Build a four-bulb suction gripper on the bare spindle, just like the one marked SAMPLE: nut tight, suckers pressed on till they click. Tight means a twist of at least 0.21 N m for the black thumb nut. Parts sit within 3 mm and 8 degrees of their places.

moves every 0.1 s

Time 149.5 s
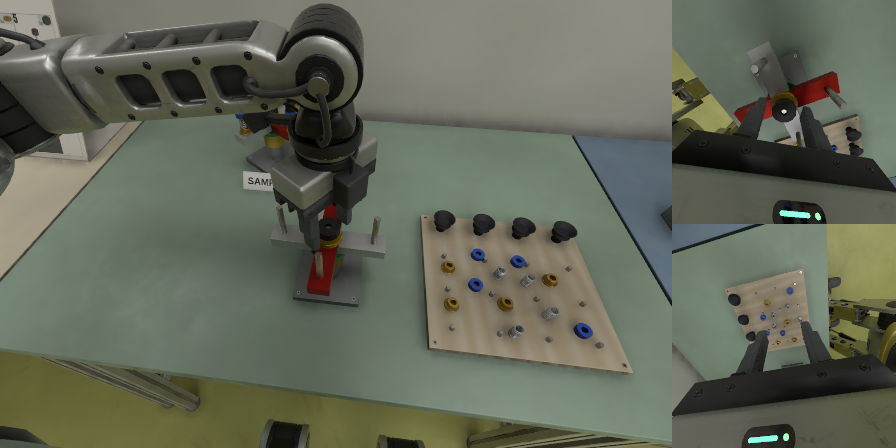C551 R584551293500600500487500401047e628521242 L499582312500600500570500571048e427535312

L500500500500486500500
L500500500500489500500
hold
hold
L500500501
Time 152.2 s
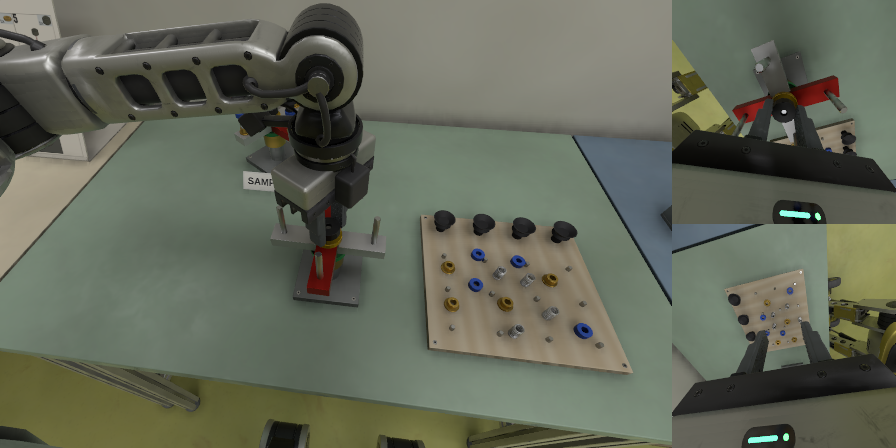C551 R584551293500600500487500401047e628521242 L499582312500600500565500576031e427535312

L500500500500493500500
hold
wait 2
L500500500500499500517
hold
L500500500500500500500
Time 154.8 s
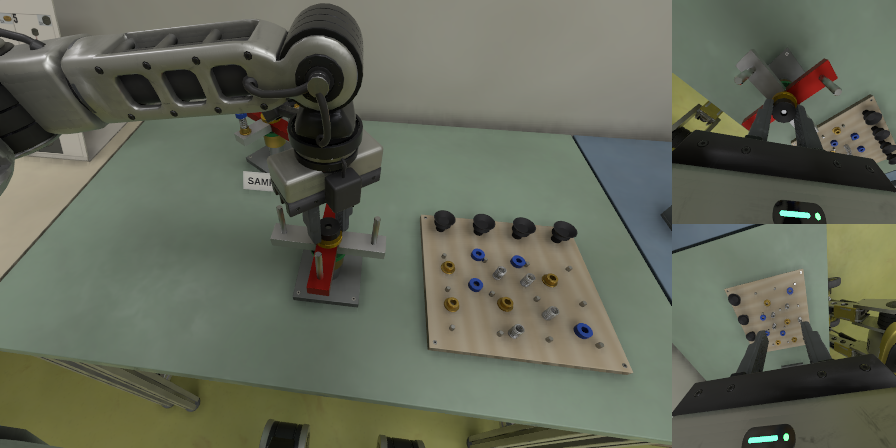C551 R584551293500600500487500401047e628521242 L499582312500600500587500549030e427535312

L500500500500501500515
L500500500500501500511
L500500500500500500500
hold
hold
hold
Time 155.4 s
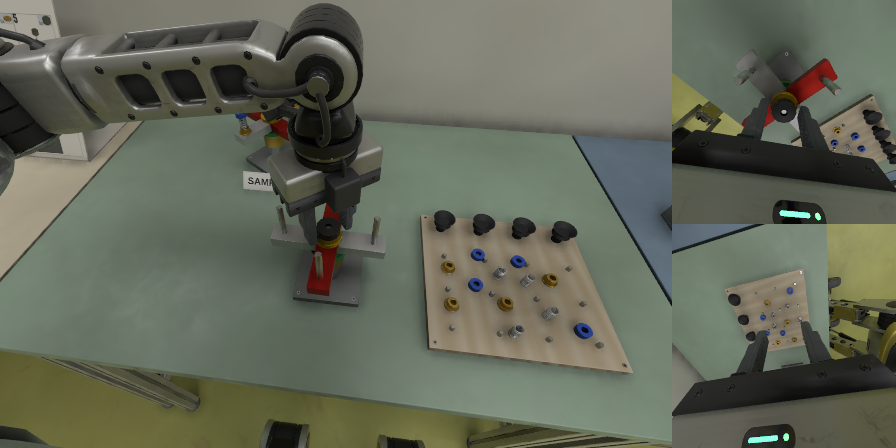C551 R584551293500600500487500401047e628521242 L499582312500600500587500549041e427535312

L500500500500500500460
hold
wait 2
L500500500500503500500
L500500500500508500500
L500500500500513500500
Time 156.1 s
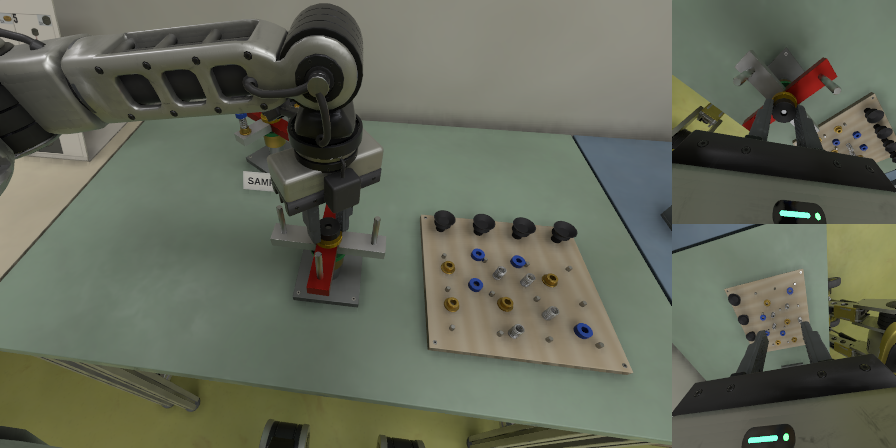C551 R584551293500600500487500401047e628521242 L499582312500600500589500545030e427535312

L500500500500515500500
L500500500500514500500
hold
hold
hold
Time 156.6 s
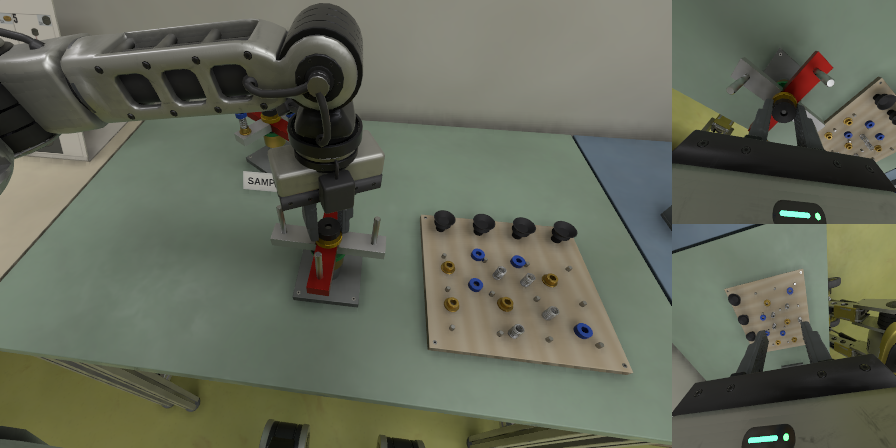C551 R584551293500600500487500401047e628521242 L499582312500600500595500531031e427535312

L500500500500502500515
L500500500500501500510
L500500500500501500500
hold
hold
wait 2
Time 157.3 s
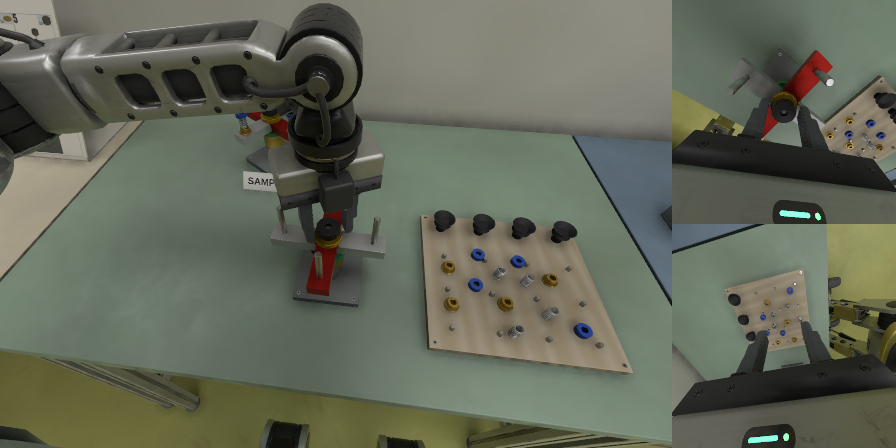C551 R584551293500600500487500401047e628521242 L499582312500600500596500529041e427535312

L500500500500503500500
L500500500500516500500
L500500500500530500500
L500500500500537500500
L500500500500539500500
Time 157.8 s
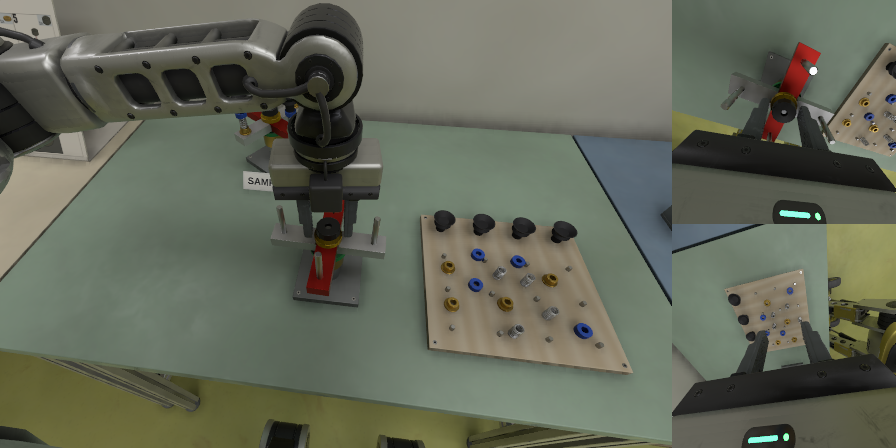C551 R584551293500600500487500401047e628521242 L499582312500600500600500493041e427534312

L500500500500539500500
L500500500500536500540
L500500500500523500540
L500500500500509500540
L500500500500501500529
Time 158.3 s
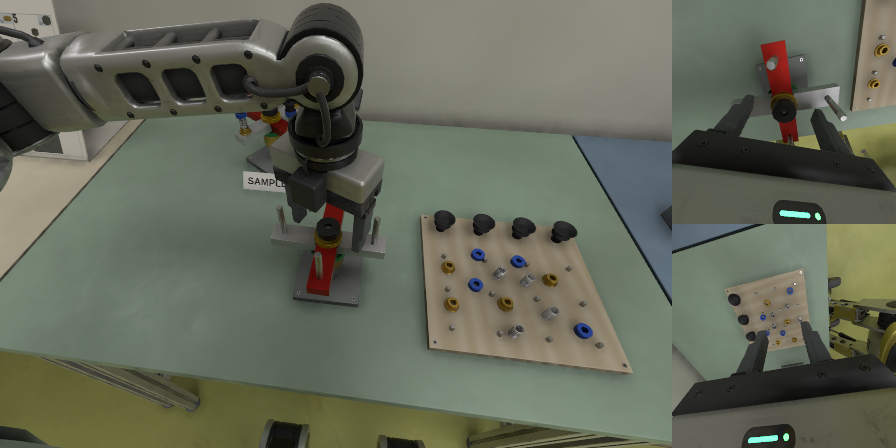C551 R584551293500600500487500401047e628521242 L499582312500600500585500447080e427534312

hold
hold
hold
hold
L500500500500499500500
L500500500500494500500
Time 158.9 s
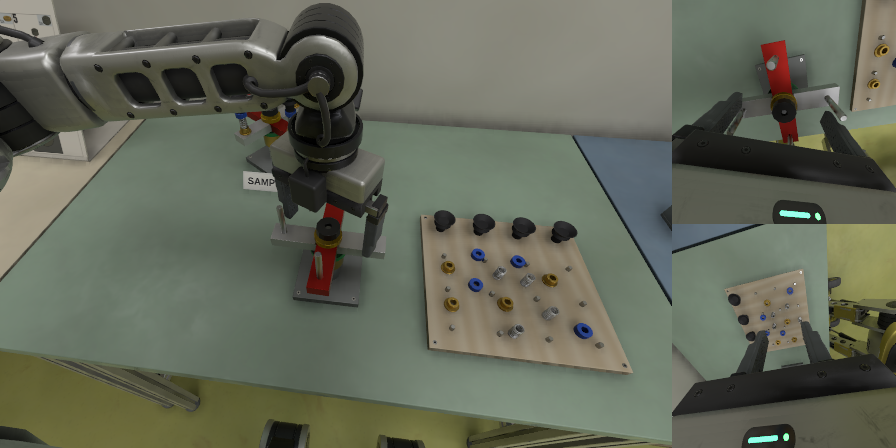C551 R584551293500600500487500401047e628521242 L499582312500600500585500447110e427534312

L500500500500489500500
L500500500500490500500
L500500500500493500500
L500500500500494500500
L500500500500495500500
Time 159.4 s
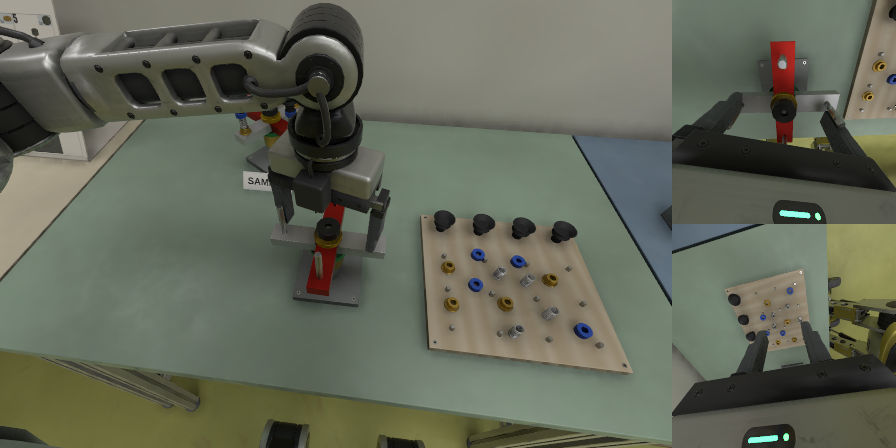C551 R584551293500600500487500401047e628521242 L499582312500600500592500461110e427534312

L500500500500497500500
L501500500500499500500
L500500500500505500500
L500500500500511500500
L500500500500509500500
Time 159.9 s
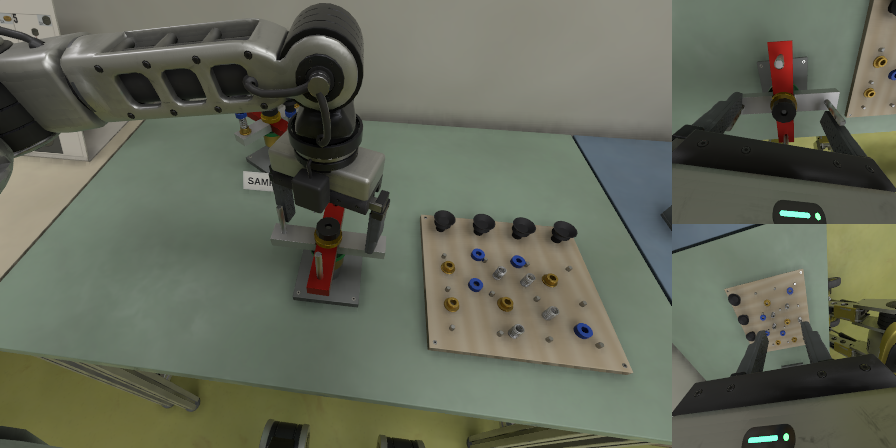C551 R584551293500600500487500401047e628521242 L499582312500600500590500456110e427534312

L500500500500504500500
hold
L500500500500500500460
L500500500500500500460
L500500500500500500460
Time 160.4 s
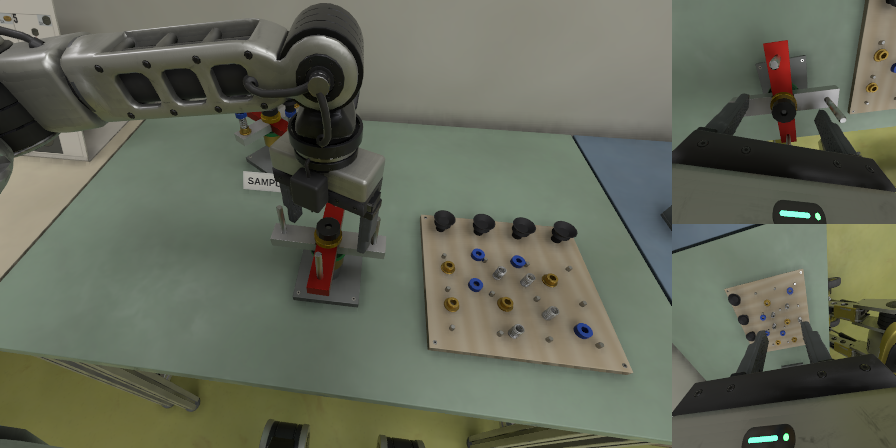C551 R584551293500600500487500401047e628521242 L499582312500600500587500451092e427534312

L500500500500500500464
hold
hold
hold
hold
L502485499
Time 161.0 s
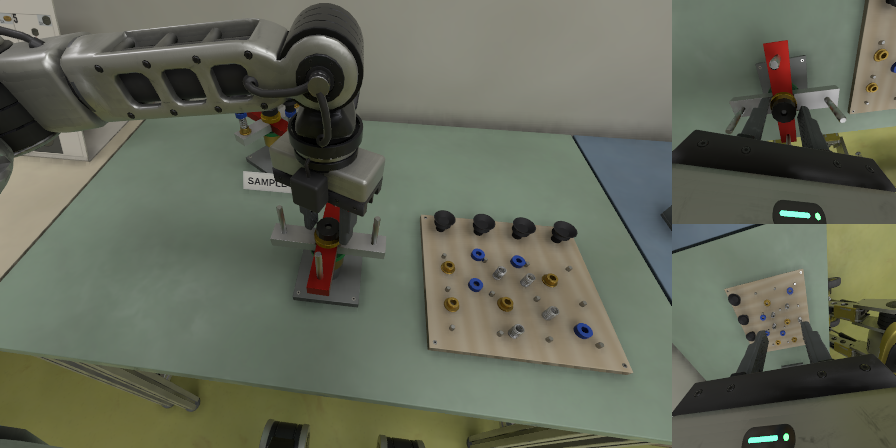C551 R584551293500600500487500401047e628521242 L499582312500600500587500451041e427534312

L506470498
Re500500500 L517461495e518474505
L528462491500500500486e528465505
L539474487e539470504
L547491485
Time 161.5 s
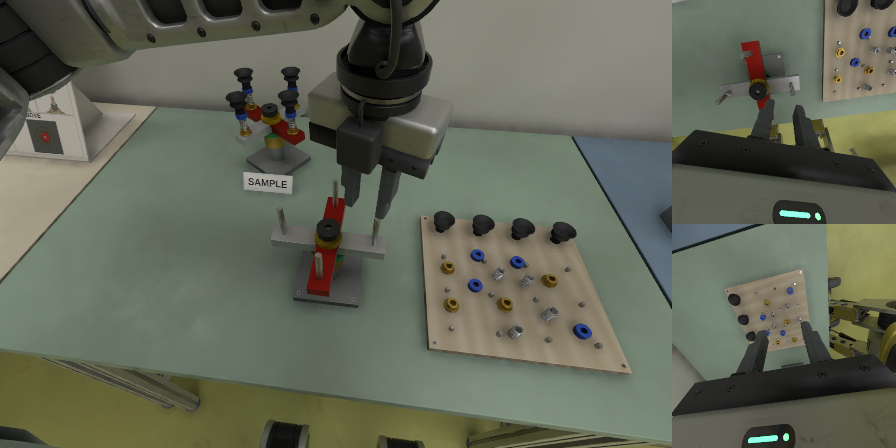C551 R583549293500600500488500401047e628520243 L509564308500600500588500452027e438520313

L548510485
L546522486
L542532487
L539537488
L535542490
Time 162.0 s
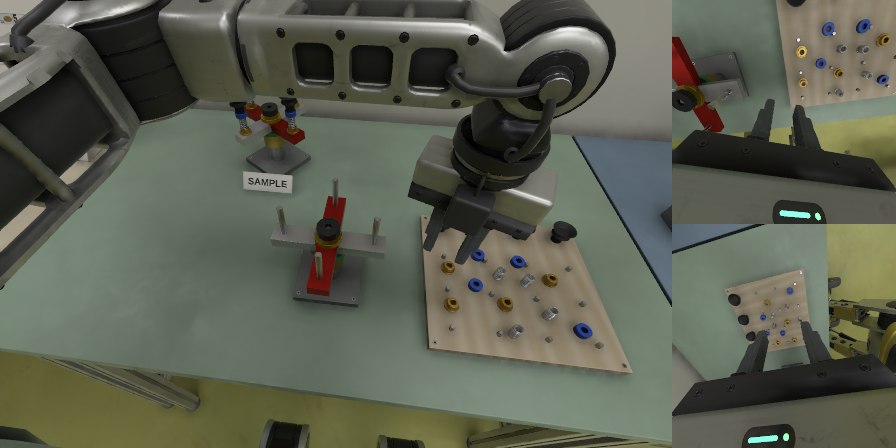C551 R584551293500600500487500401047e628522242 L534577301499600500587500451027e463526313

L530545491
L521544494
L514539496
L506524498
L502509500
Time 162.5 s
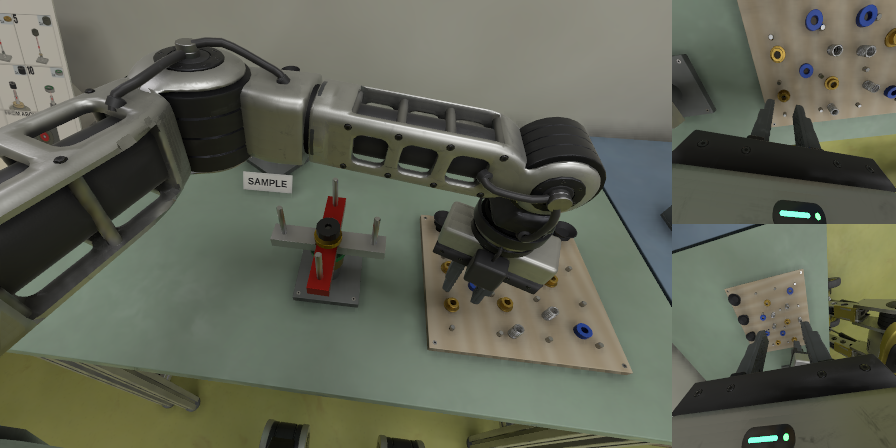C551 R584551293500600500487500401047e628522242 L544597297500600500587500451027e473536309

hold
hold
L499509500
L499517500
L499521500
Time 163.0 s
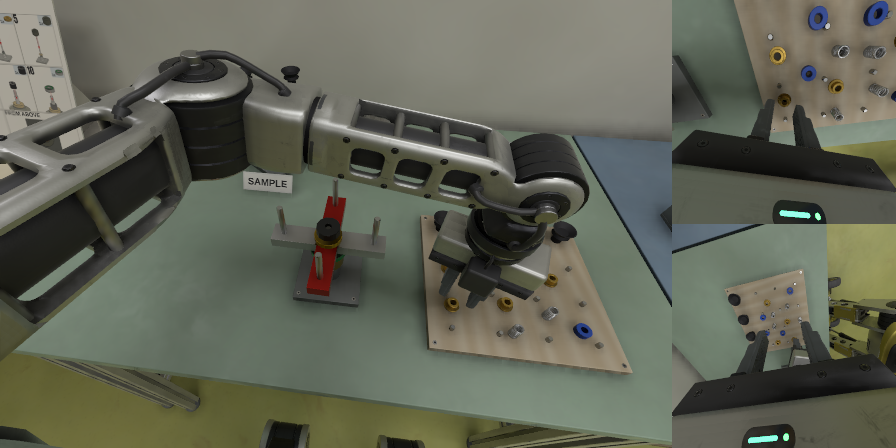C551 R584551293500600500487500401047e628522242 L544601298500600500587500451027e473538309

L500520500
L500514500
L500507500
hold
hold
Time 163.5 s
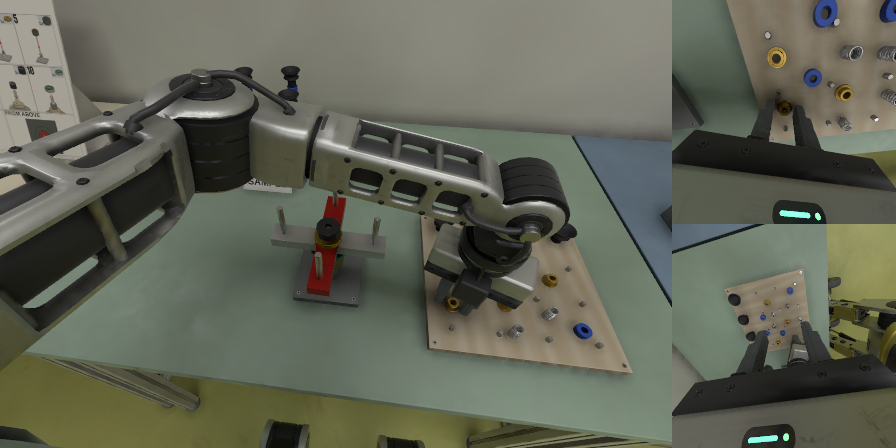C551 R584551293500600500487500401047e628522242 L544607298500600500587500451027e473541308

L500500500500500500473
hold
hold
hold
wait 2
L498485500
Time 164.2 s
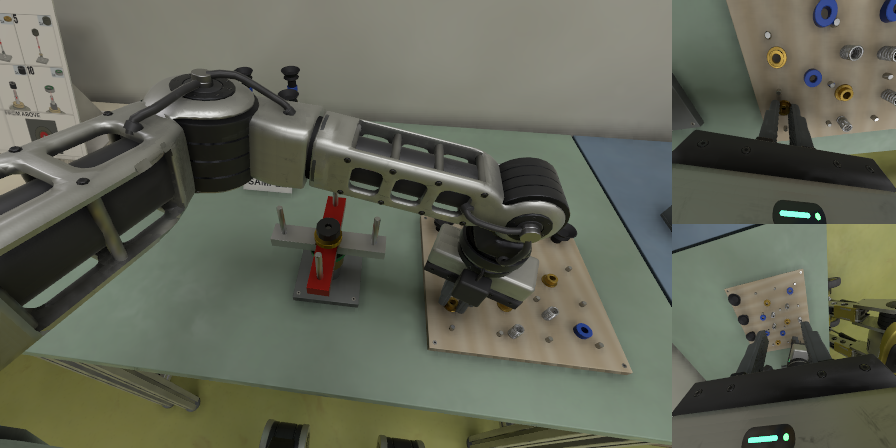C551 R584551293500600500487500401047e628522242 L544606298500600500587500451015e473541308

L495468501
L488456503
L482452505
L476452507
L471454508
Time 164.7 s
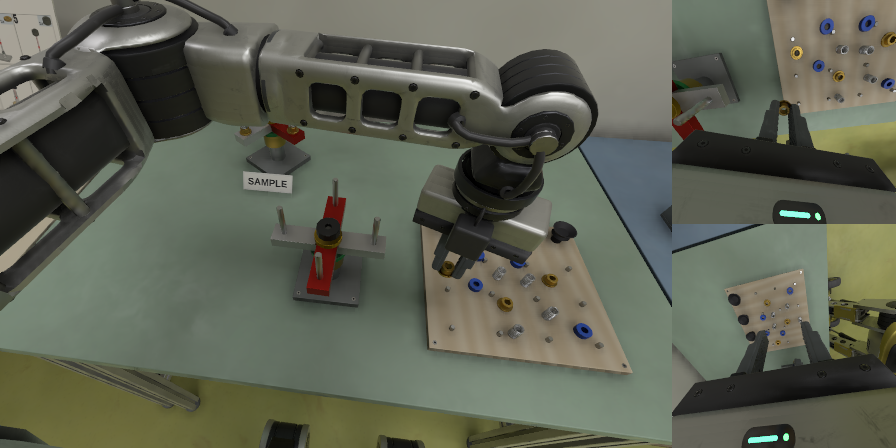C551 R584551293500600500487500401047e628522242 L535583300500600500587500451015e465529312

L466458509
L462463510
L457469512
L453474513
L450481513
